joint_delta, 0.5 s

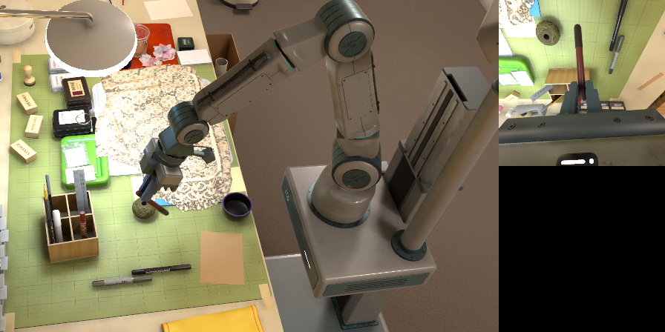R joints 19 15 22 118 -10 29 2, 553 10 192, 35 2 -94, -13 99 -2, 11. Torso joints 445. Camera 676 864 1296, -25 -62 -75, -97 21 15

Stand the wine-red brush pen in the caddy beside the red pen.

R675462625603629230379489
